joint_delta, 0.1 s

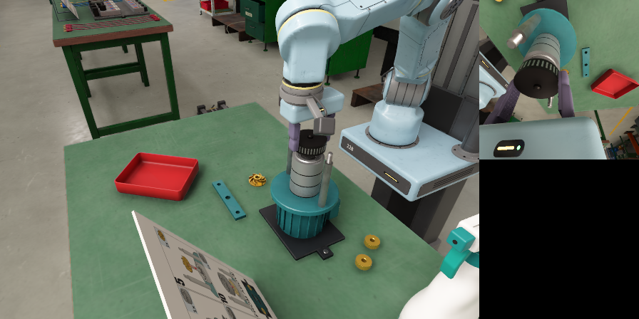R joints -41 39 -35 67 -8 97 68, 607 224 1048, -1 0 -100, 100 1 -1, 58. Torso joints 452. Camera 901 626 1364, -33 -74 -58, -90 43 -2

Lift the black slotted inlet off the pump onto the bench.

R509474492474459566487491
